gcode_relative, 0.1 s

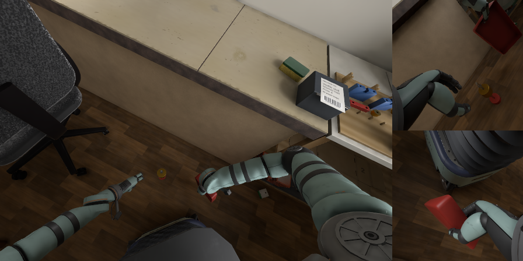R 340 -248 307, 22 -59 -78, -31 72 -63, 3, tips 12 29 103, 18 44 104, 3 43 102. L 460 68 269, 13 -23 -97, -49 83 -26, 35, tips 12 -15 104, 18 -63 105, 4 -63 105. Base. Head -22 36. Camera 317 -33 1057, 38 -30 -88, -33 -93 18

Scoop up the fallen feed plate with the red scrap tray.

T1 G91 G1 X-0.2 Y0.2 Z0.3 A0.0 B0.0 C0.0 S0.0
T2 G91 G1 X0.0 Y0.0 Z0.0 A0.0 B0.0 C0.0 S35.4
M100 (base) 4.7 -2.5 -1.0
